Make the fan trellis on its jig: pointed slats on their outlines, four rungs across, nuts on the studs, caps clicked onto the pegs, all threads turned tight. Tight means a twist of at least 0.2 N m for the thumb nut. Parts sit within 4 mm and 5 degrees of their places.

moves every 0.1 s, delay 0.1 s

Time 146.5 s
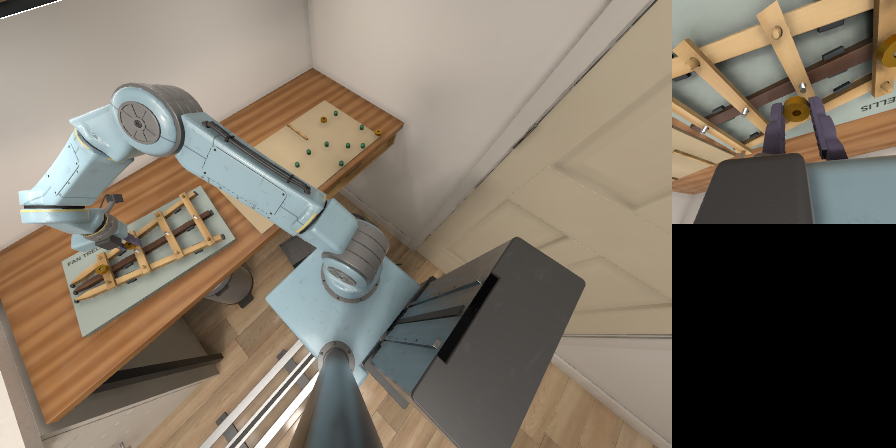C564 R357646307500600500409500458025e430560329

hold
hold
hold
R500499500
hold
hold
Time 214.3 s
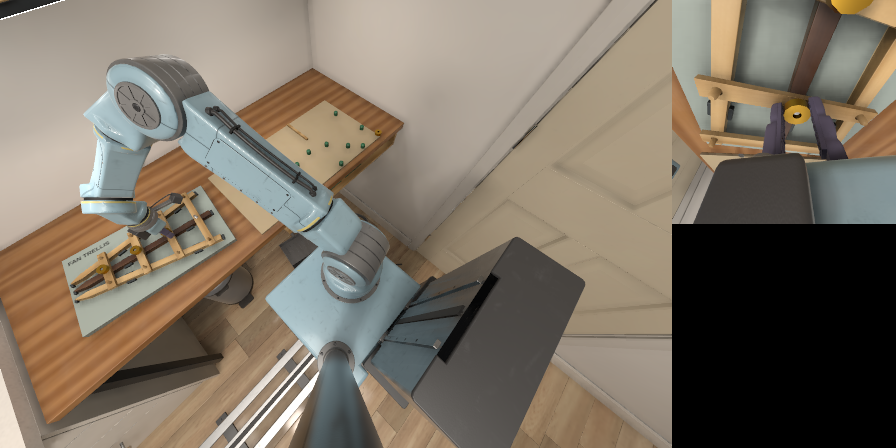C564 R373653317499600500414499551025e436551328

R495500497500559500500e493496480
R495500499499560500500
R495500500499559500500
R495500501499559499500
R495500502499559499500
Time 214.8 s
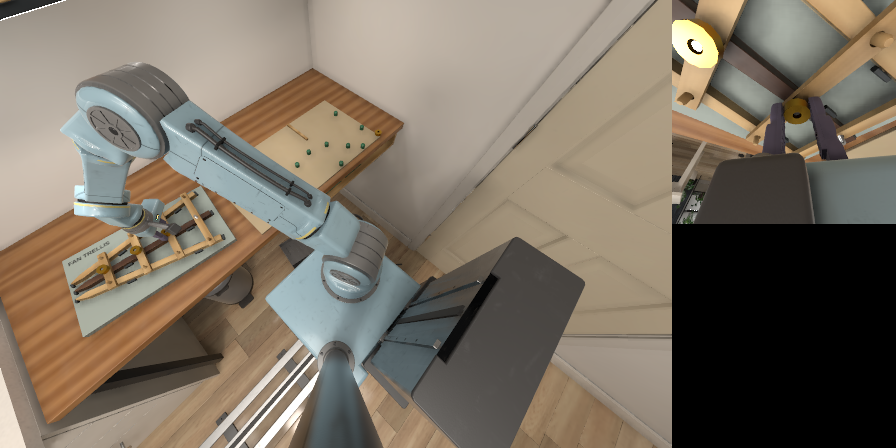C564 R370654316499600500507500600025e433549318

R496500503499559500500
R497500504499559500500
R498500505499559500500
R499500505499560500500
R500500505499560500500
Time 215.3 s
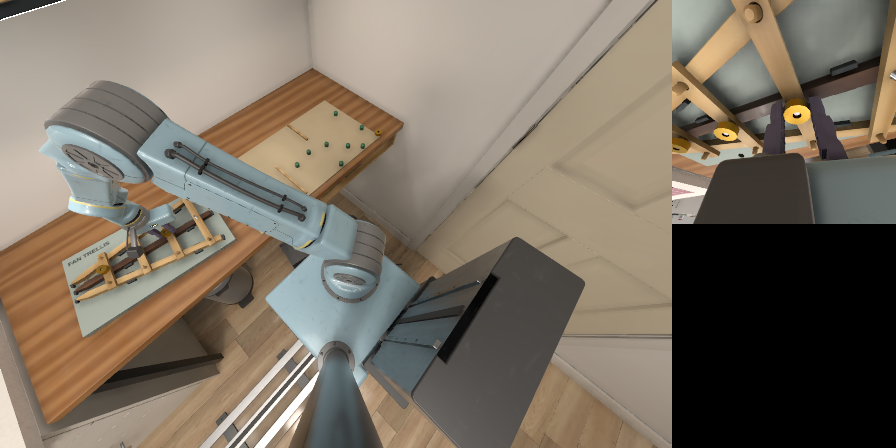C564 R368654318499600500592501538025e429550308

R501500505499559500500
R503500505499558500500
R504500504499559500500
R505500503500558500500
R505500502500558500500
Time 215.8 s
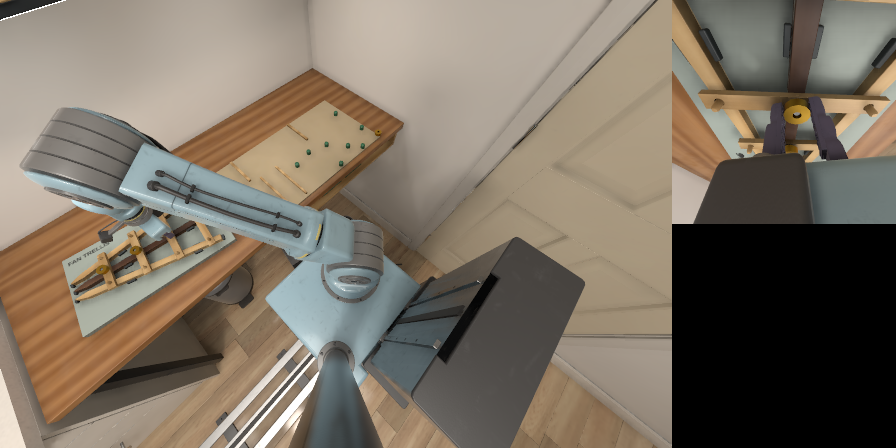C564 R368654321500600500574500433025e427551297

R506500501499556500500e498502483
R506499500499554501500e499502483
R504499500500539501500e499502486
R502499500500518500500
hold
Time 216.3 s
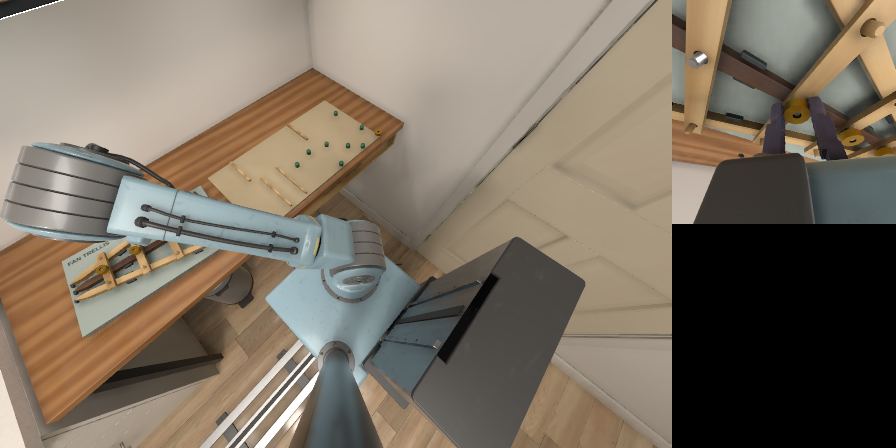C564 R371654322499600500485500401025e426552287

hold
R500499500500500500500
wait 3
R500500500500500500510
R500500500500500500506
hold
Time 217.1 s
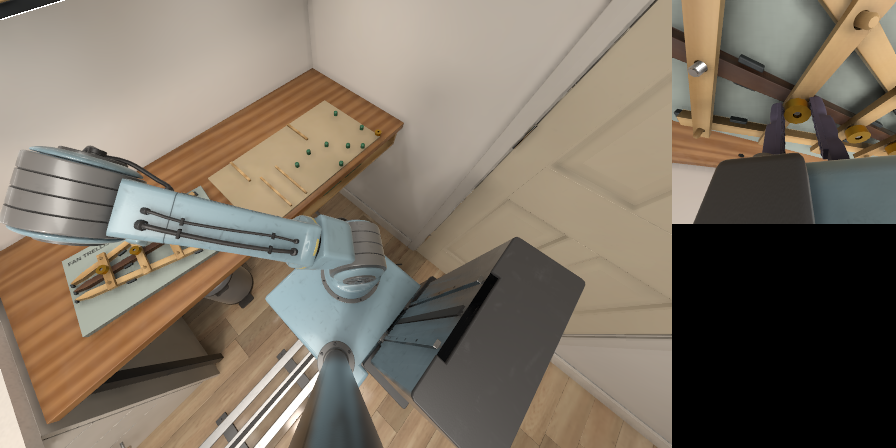C564 R371654322499600500481500402030e425552287

hold
hold
R500500501500497500500
R500499502500491500500
R497499502500475500500
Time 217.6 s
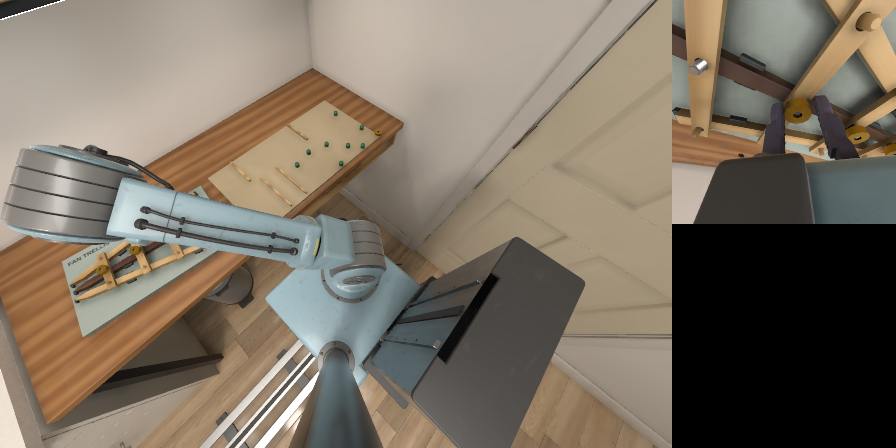C564 R371654322499600500485500401031e425552287

R494500501500459500500
R493500500500449500500
R493500498500443500500
R494500496501443500500
R494500494501442500500
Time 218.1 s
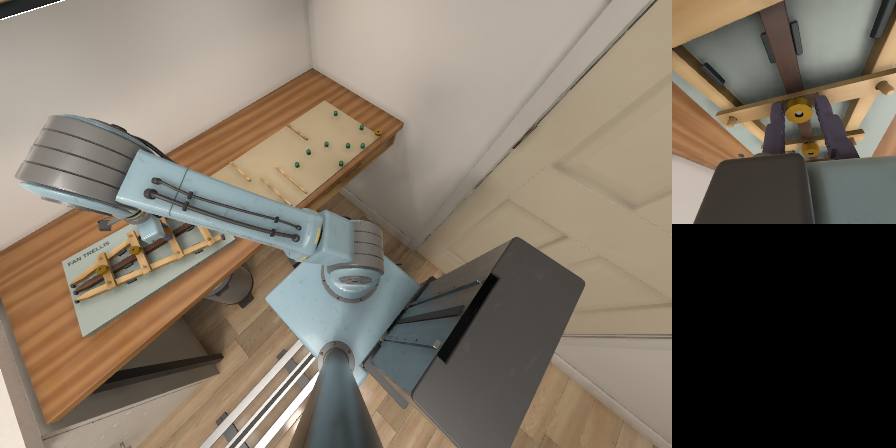C564 R368654322499600500566500425031e427551296

R496500493500443500500
R498500493500443500500
R499500493501443500500
R501500492501443500500
R503501492500442499500
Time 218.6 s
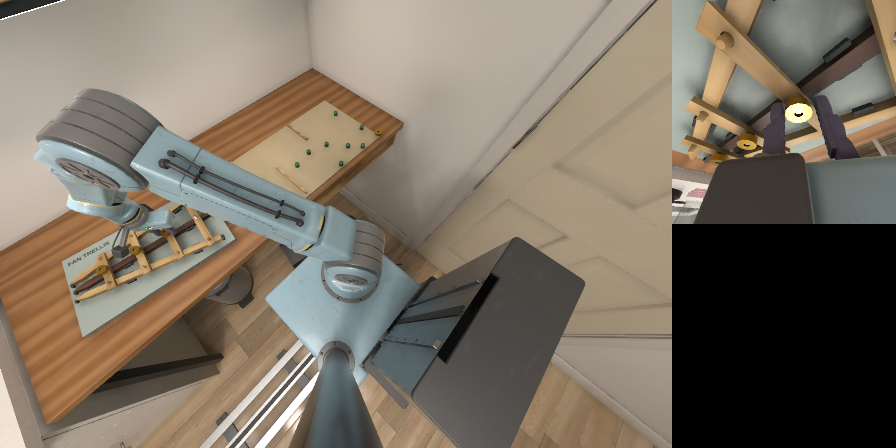C564 R367654318499600500597501526031e429550305

R504500493500443499500
R505500495501443500500
R507500496501442500500
R508501497500442500500
R508501499500442500500e508501523
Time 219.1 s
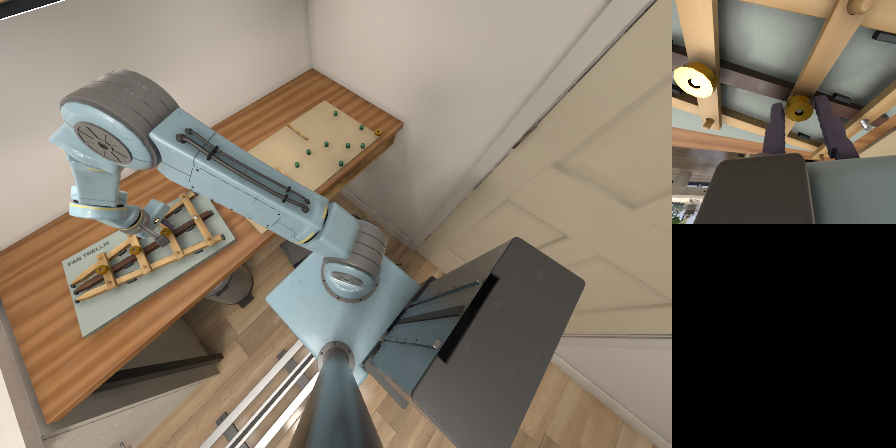C564 R370654315499600500521500598031e431549314

R508500501500442500500
R507500503500443500500
R507500504500443500500
R506500505500445500500
R504500506501446500500
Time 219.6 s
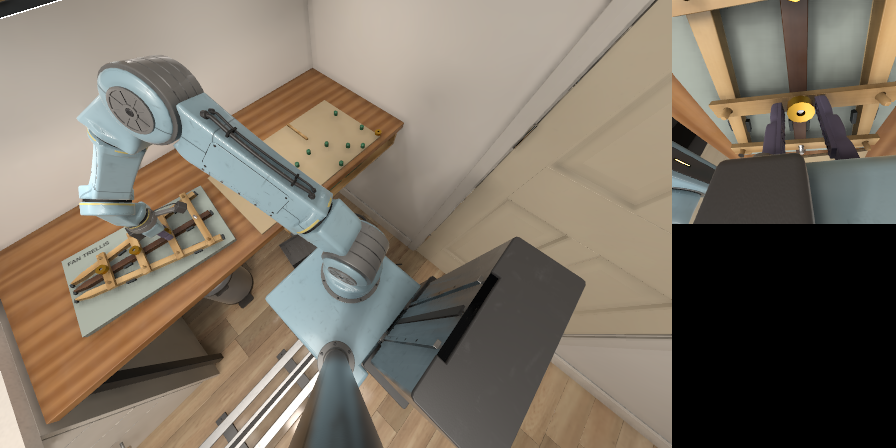C564 R373654316499600500423500564031e436550326

R503501506501447500500
R502501506500448500500
R501500507500450500500
R499500505500466500500
R497500501500486500469
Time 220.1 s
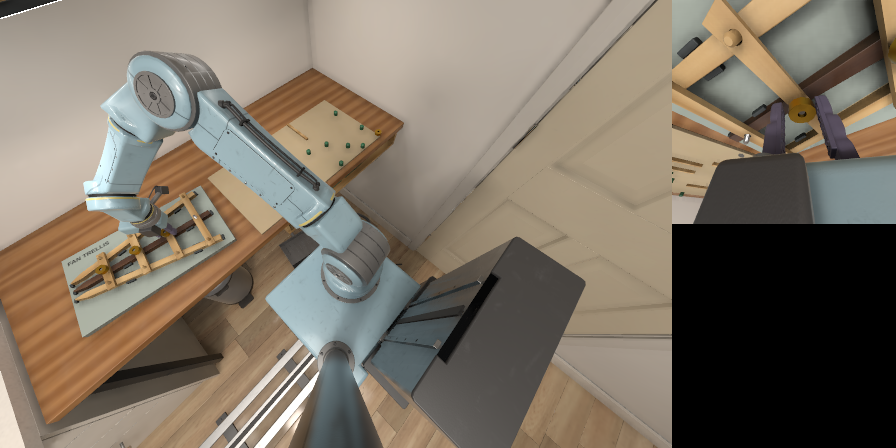C564 R374654319499600500404499473031e438553335

R498500500500497500500
R499500500
hold
R500500500500501500500
R501500499500516500500
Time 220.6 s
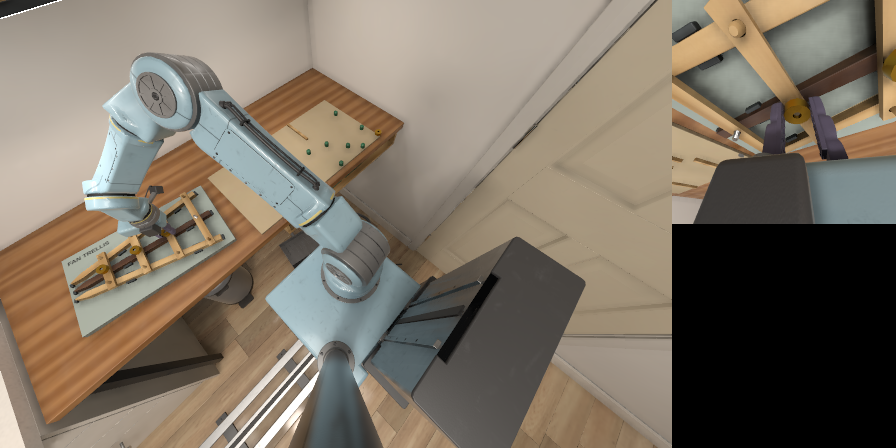C564 R374654319499600500406499467025e438554336

R501500497500536500500
R500500495499548500500
R499500495499552500500e496495487
R498500495500554500500
R497500496500555500500
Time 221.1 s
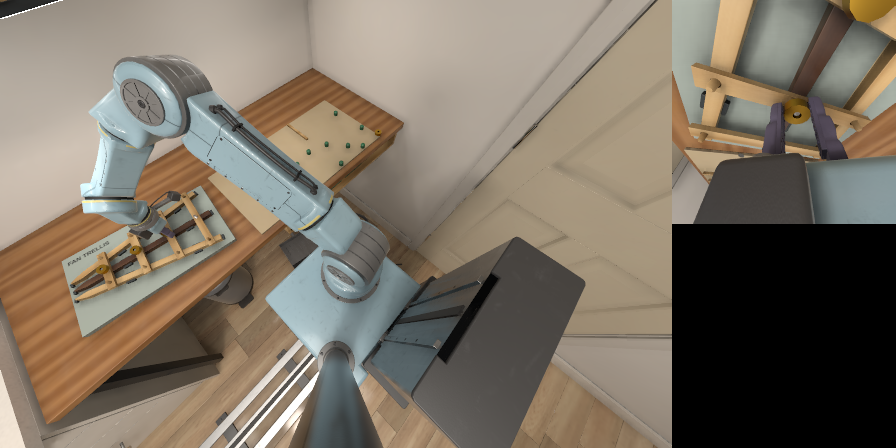C564 R373654317499600500408499540025e437552331

R496500496500556500500
R496500497500558500500
R495500498499559500500
R495500500499559500500
R496500500499552500500
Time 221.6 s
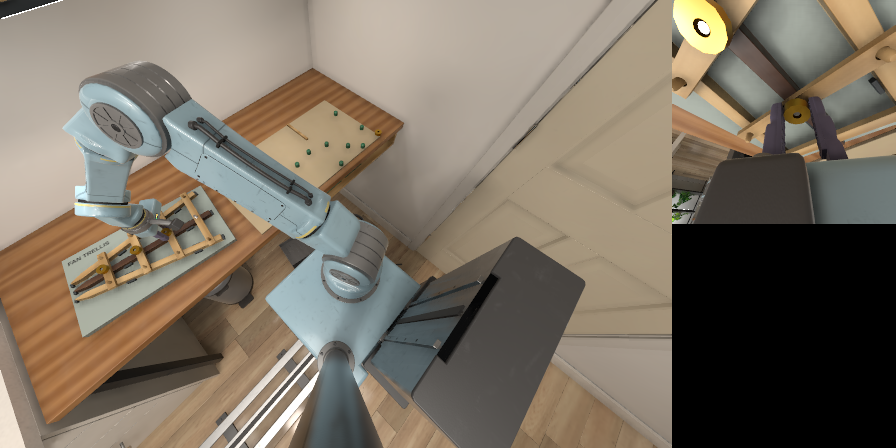C564 R370654316499600500492500600025e433549320

R497500501499536500500
R499500500499524499500
R499500500499520499500
R499500500499520500500
R499500500500519500500
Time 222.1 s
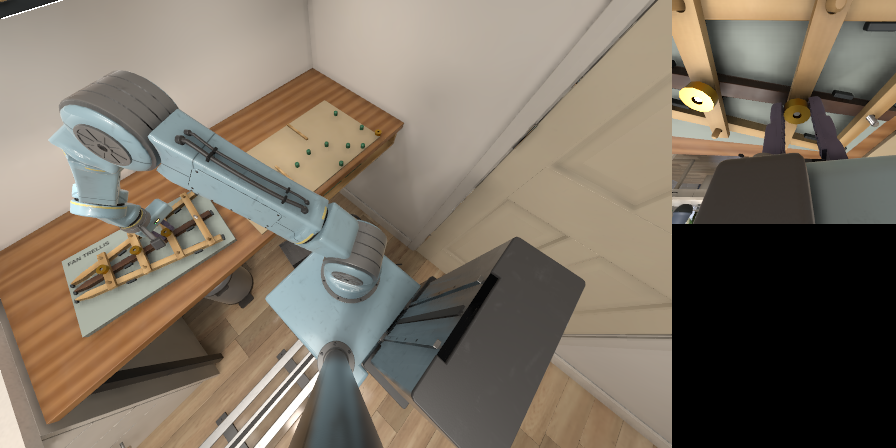C564 R369654316499600500548500588025e431549314

R499500501499527500500
R498500503499542500500
R498500504499554500500
R499500505499558500500e496501486
R500500504499551500500e497501489
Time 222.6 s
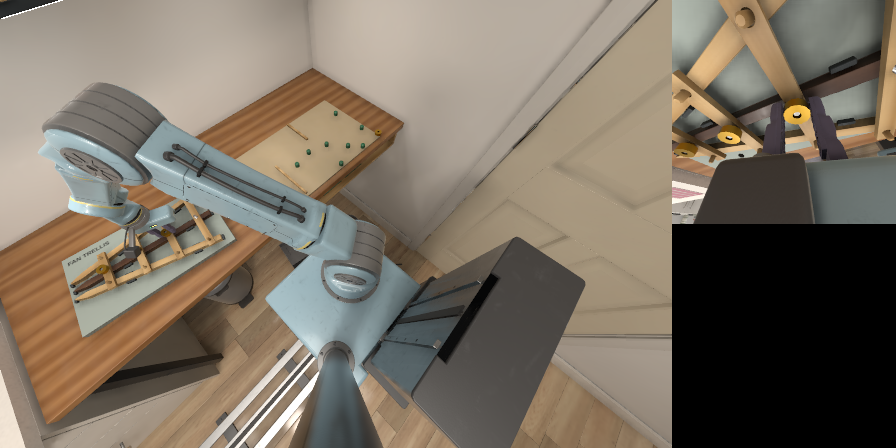C564 R367654318499600500595500531025e429550308

R500500503499534500500
R500500501500521500500
R500500501500517500500
R501500501500516500500
R501500501500516501500
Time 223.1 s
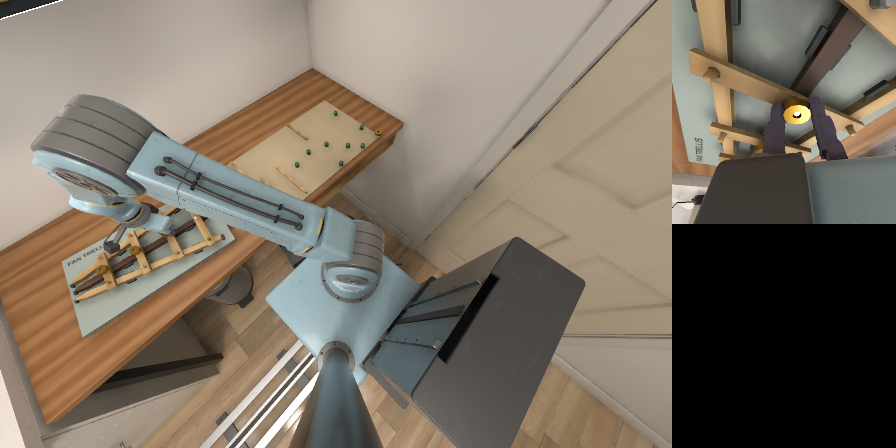C564 R367654320500600500597500477025e428550303

R501500501500517501500
R501500501499518500500
R501500501499518500500
R501499501500518501500
R501499501500517500500
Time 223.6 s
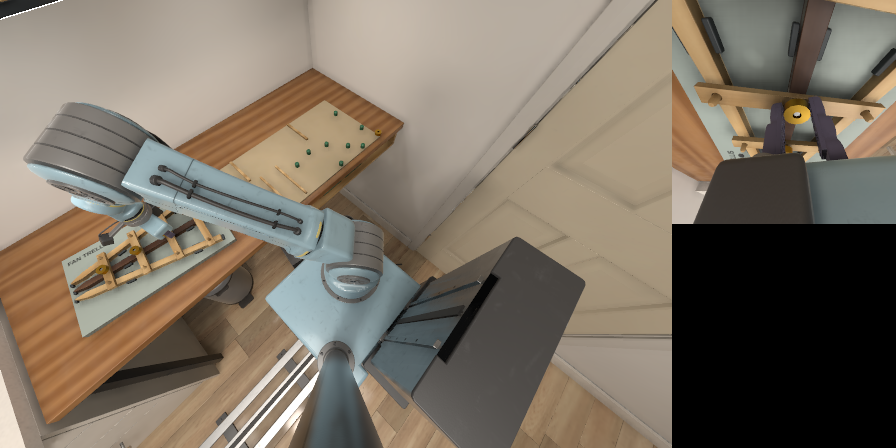C564 R368654321500600500584500446025e427551300

R501500501500518500500
R501500501500516500500
R501500500500511500500
R500500500500499500500
hold
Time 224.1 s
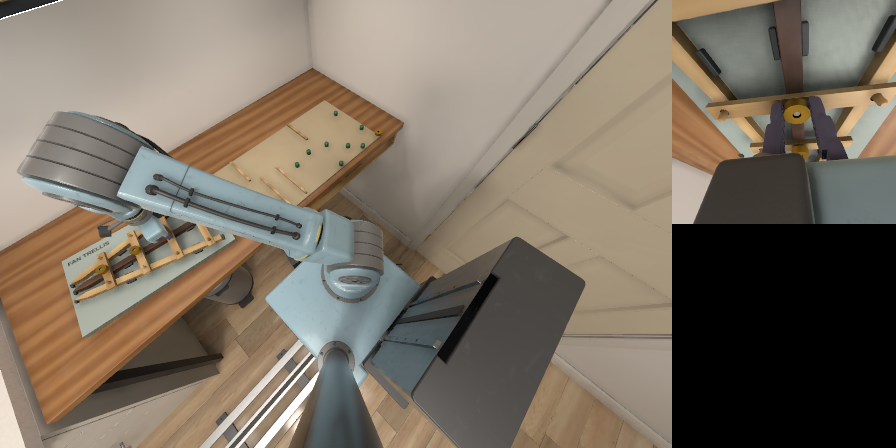C564 R369654321500600500569500428025e427551297

hold
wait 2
R500500500500502500500
R500500500500504500500
R500500500500504500500
hold
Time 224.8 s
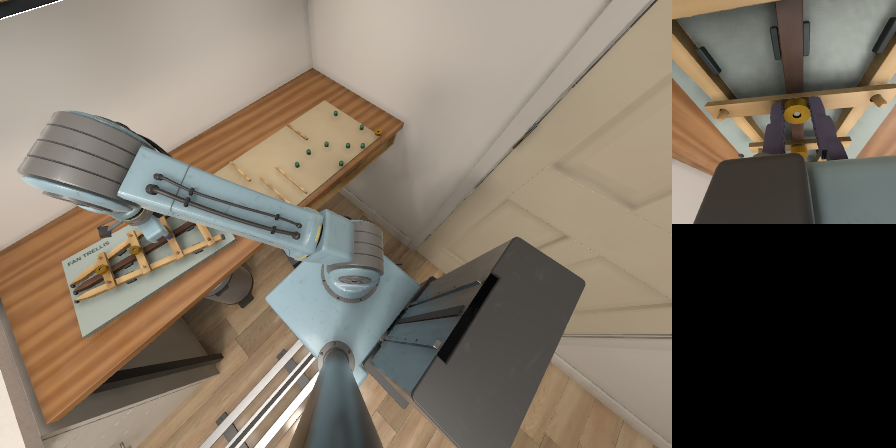C564 R368654321500600500569500428025e427551297

hold
R500500500500501500512
hold
hold
hold
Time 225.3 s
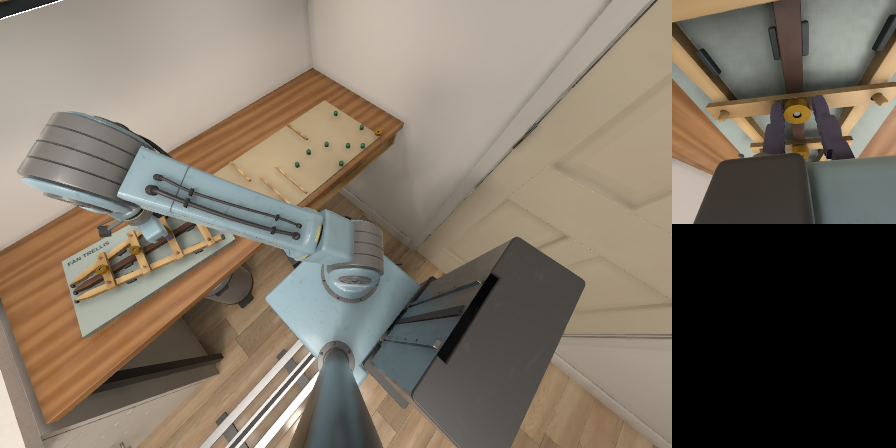C564 R368654321500600500568500427034e427551297

R500499501
R498498502
R497494503
R499489502
R506482504500499500500
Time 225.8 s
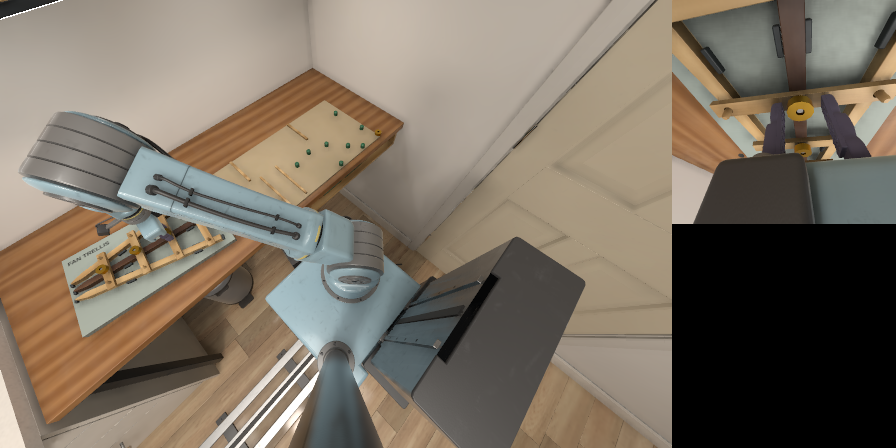C564 R368653322500600500568500427037e427551297

R516478509500496500500
R530482519500491500496
R544492528500486500500
R553499532500483499500
R556500534500482499500
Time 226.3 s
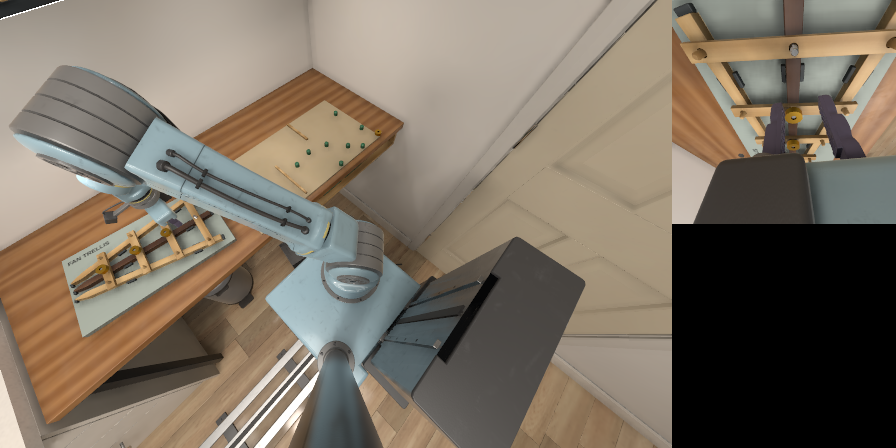C564 R380645330499600500577501436033e436540303

R554500533500481500500
R554501534500481500500
R555501534500481499500
R556501534500480499500
R555500533500481500500
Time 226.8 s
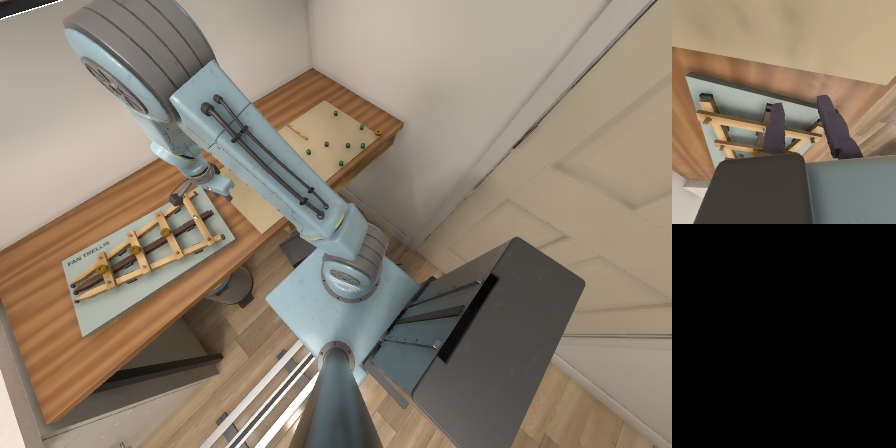C564 R411645349500600500595500468033e453531318

R554500533500481500500
R555501534500481500500
R555501534500481500500
R555501533501481499500
R555500533501480499500
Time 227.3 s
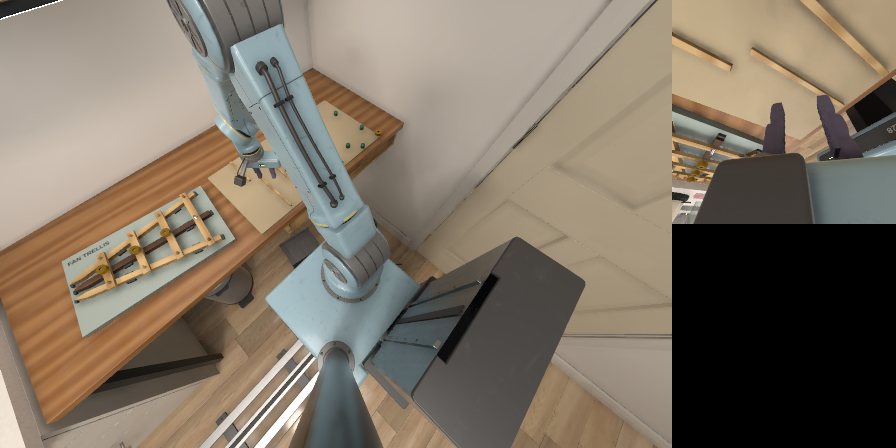C564 R441645368499600500600501505033e471526333

R554500533500480500500
R555501534500481500500e541502524
R556501534500481500500
R556501534500481500500
R555501534500480500500
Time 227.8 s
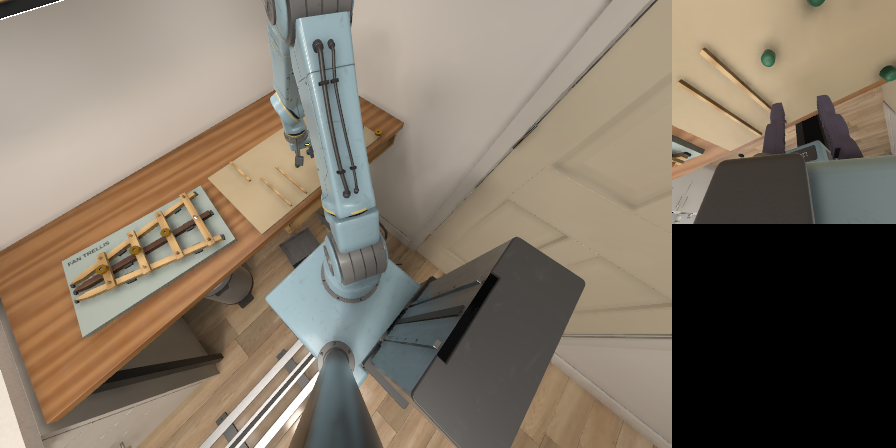C564 R471646386499600500591501541033e492527345

R555501534500480499500
R556500534501481499500
R555500533501481500500
R556501534500480500500
R555501534500480500500
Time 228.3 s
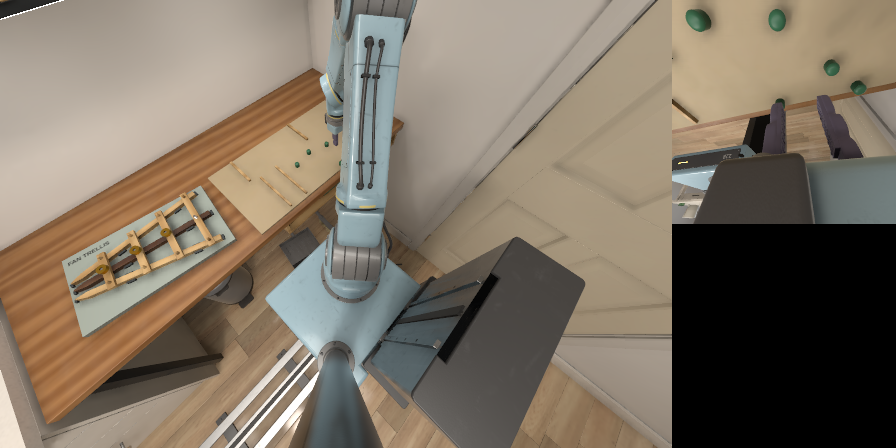C564 R502646405500600500570500571033e514532354

R554501533500481500500
R554501532501481500500
R549503530501481500500
R540507525500481500500
R528512518500485500500
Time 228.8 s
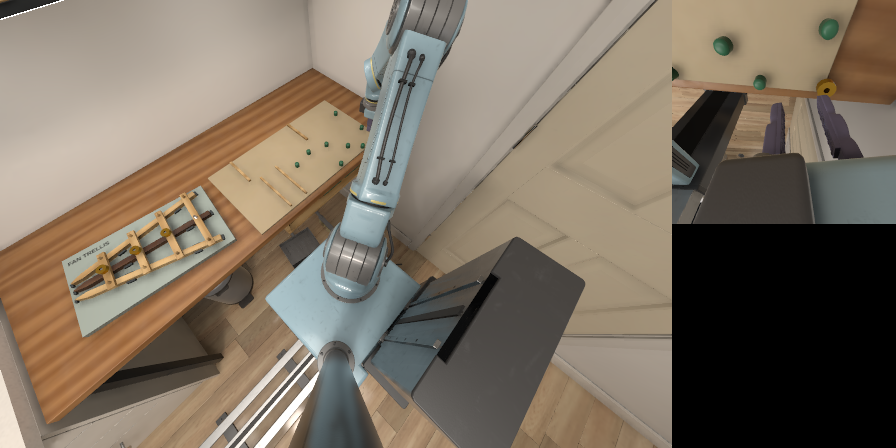C564 R531647423499600500539500592033e534542361

R516516510500489500500
R505513504501493500500
R501506501
hold
hold
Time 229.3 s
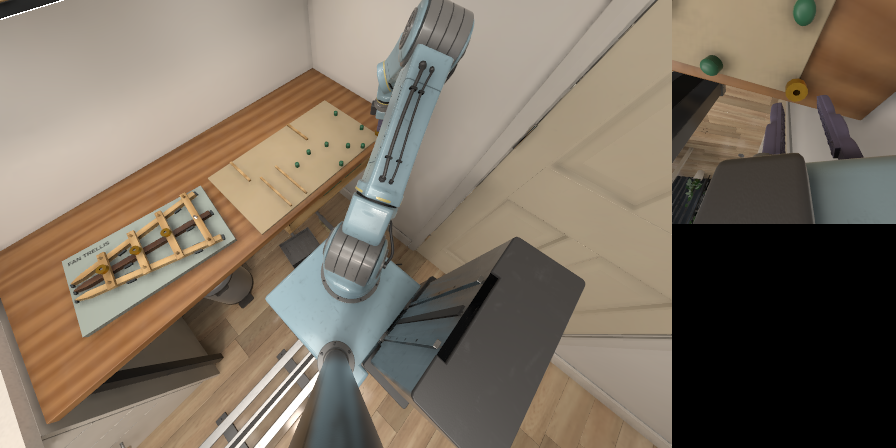C564 R540653429499600501522500598033e541550365

hold
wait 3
R499503500500503500500
R498507501500506499500
R498508501499508499500
R498508501499507500500
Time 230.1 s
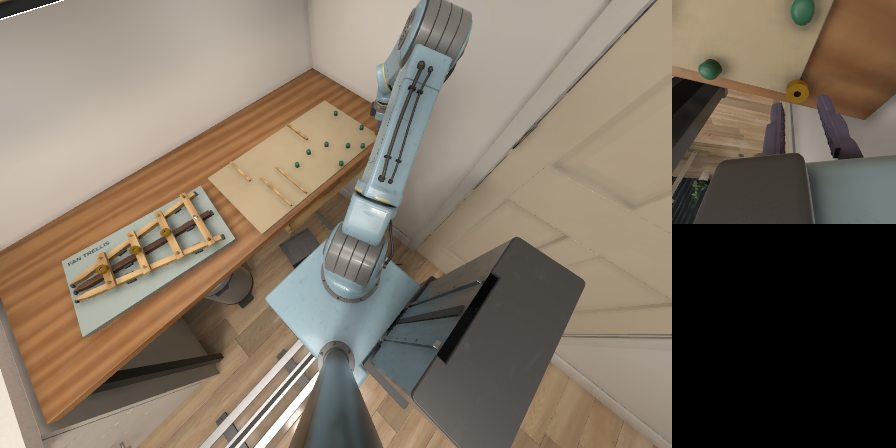C564 R539654429500600501526499596033e540550366

R500513501500504500500
R500518501
R500513501
R500504501
hold
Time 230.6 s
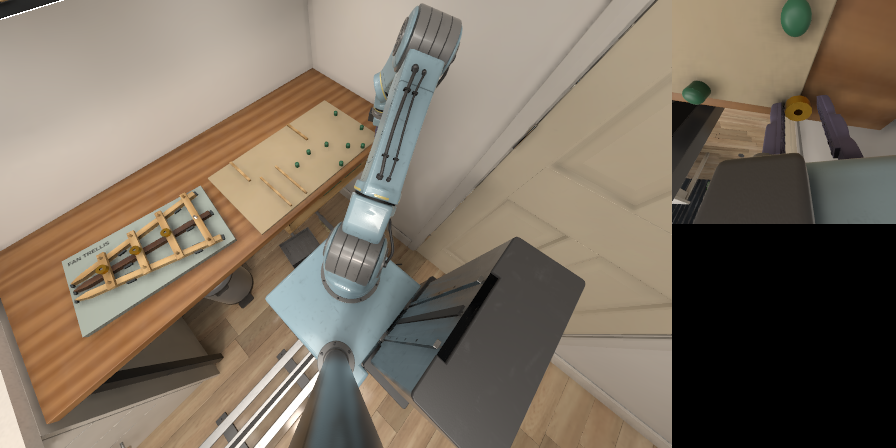C564 R539661429500600500533500594033e540554369

hold
R500500500500500500467
hold
hold
hold
hold
